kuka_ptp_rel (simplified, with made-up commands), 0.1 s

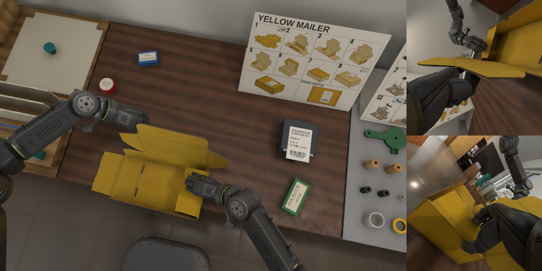R joints 26 47 -47 106 85 -46 -64, 452 -101 862, 26 24 -94, 2 97 25, 46, tips 13 10 104, 18 69 105, 3 68 106, -11 69 102, -23 70 92. L joints 73 37 -85 70 127 -53 -107, 605 102 946, 40 -27 -88, 37 92 -12, 0, tips 36 -67 75, 22 -119 83, 4 -30 60, -8 -28 54, -17 -29 51. Torso joints 763. Base. Camera 342 -141 1830, 28 6 -96, 20 -98 0

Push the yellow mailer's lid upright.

R: GRIP(44.2)
L: PTP_REL {A1 0.14, A2 0.28, A3 -0.06, A4 1.66, A5 -0.55, A6 0.07, A7 0.59}
L: SET_index({index_x 0.8, index_y -3.0, index_z -3.9})
